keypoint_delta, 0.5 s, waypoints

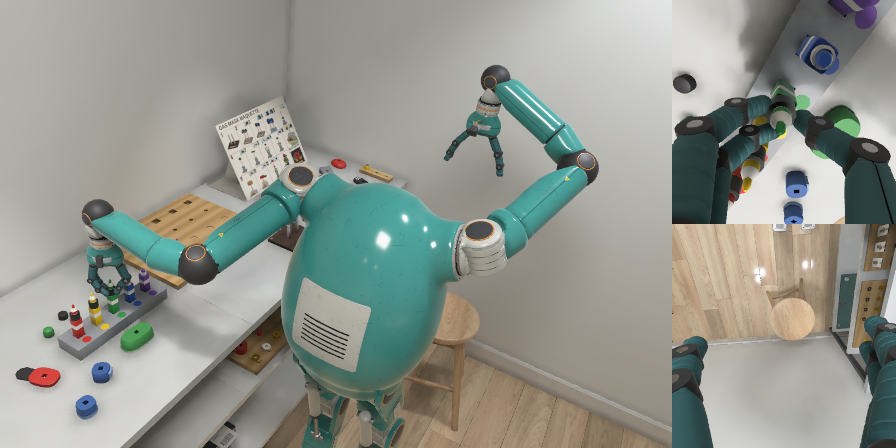R 444 663 1380, 0 100 0, -85 0 52, 126, tips 0 -75 146, 12 74 147, -12 74 147. L -500 1005 1141, 1 100 0, 100 -1 -2, 12, tips 0 15 145, 12 -18 147, -12 -9 145. Base. Camera 1896, 5 55 84, 100 -9 0

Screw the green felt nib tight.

R500500500 L500490501511501500489501500t500506500i500494500m500492500 B500500500
